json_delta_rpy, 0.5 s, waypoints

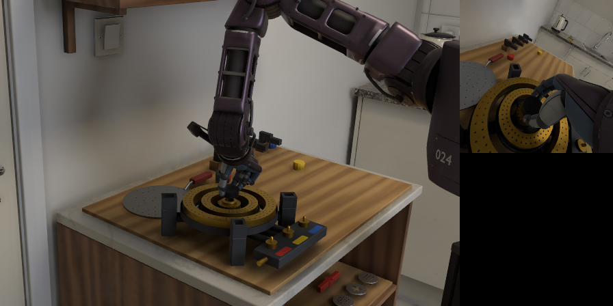R 284 -422 112, 11 -26 -96, -91 -42 0, 35, tips 12 14 104, 20 62 105, 6 62 105, -9 36 47, -18 35 42. Base. Camera 846 595 613, -45 -82 -34, -88 46 5

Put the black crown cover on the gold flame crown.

{"arm": {"position": {"x": 1.6, "y": 1.0, "z": -0.2}, "rotation": {"roll": 0.6, "pitch": -0.1, "yaw": 0.0}, "grip": 0.25, "thumb": {"thumb_x": 1.1, "thumb_y": 15.4, "thumb_z": -2.8}, "index": {"index_x": -1.1, "index_y": -8.3, "index_z": -1.7}, "middle": {"middle_x": -0.2, "middle_y": -8.1, "middle_z": -2.1}, "ring": {"ring_x": -0.1, "ring_y": 0.2, "ring_z": -0.3}, "little": {"little_x": 0.3, "little_y": 0.0, "little_z": 0.0}}}
